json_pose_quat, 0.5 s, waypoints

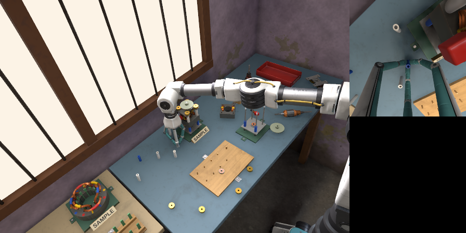R 752 -23 25, 0 0 -100, -97 -24 0, 9, tips 0 -9 201, 10 6 201, -10 6 201. Base. Camera 159 596 1004, 50 -54 -68, -81 -56 -15
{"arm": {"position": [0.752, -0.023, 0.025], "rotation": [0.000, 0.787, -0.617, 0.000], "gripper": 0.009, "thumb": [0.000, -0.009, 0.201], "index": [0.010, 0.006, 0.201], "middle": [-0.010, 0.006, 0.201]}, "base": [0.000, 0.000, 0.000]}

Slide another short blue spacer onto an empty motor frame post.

{"arm": {"position": [0.749, -0.025, 0.077], "gripper": 0.000, "thumb": [0.000, -0.007, 0.200], "index": [0.004, 0.002, 0.199], "middle": [-0.004, 0.002, 0.199]}}
